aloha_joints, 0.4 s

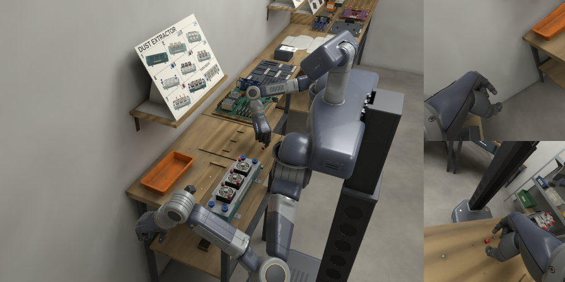R joints 72 80 -105 90 114 -92 -118, 331 -304 39, 0 1 -100, -71 71 1, 21, tips 15 22 124, 15 72 126, 6 44 74, -10 40 66, -21 39 60. L joints 93 59 -61 101 65 -84 -7, 418 464 153, -1 0 -100, -100 1 1, 11, tips 15 -29 125, 15 -65 126, 7 -44 74, -10 -40 66, -21 -39 60. Torso joints 552. Base. Camera -69 1030 1064, 36 -72 -59, -90 -45 -1
[1.617, 1.031, -1.065, 1.764, 1.141, -1.467, -0.130, 0.11, 0.015, -0.029, 0.125, 0.015, -0.065, 0.126, 0.007, -0.044, 0.074, -0.010, -0.040, 0.066, -0.021, -0.039, 0.060, 1.250, 1.399, -1.827, 1.571, 1.981, -1.609, -2.058, 0.22, 0.015, 0.022, 0.124, 0.015, 0.072, 0.126, 0.006, 0.044, 0.074, -0.010, 0.040, 0.066, -0.021, 0.039, 0.060, 0.552, 0.000, 0.000, 0.000]

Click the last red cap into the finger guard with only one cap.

[1.617, 1.030, -1.065, 1.764, 1.141, -1.467, -0.130, 0.11, 0.016, -0.029, 0.124, 0.015, -0.065, 0.126, 0.007, -0.044, 0.074, -0.010, -0.040, 0.066, -0.021, -0.039, 0.060, 1.247, 1.392, -1.830, 1.570, 1.975, -1.604, -2.056, 0.12, 0.015, 0.028, 0.124, 0.014, 0.066, 0.126, 0.006, 0.044, 0.074, -0.010, 0.040, 0.065, -0.021, 0.039, 0.060, 0.552, 0.000, 0.000, 0.000]
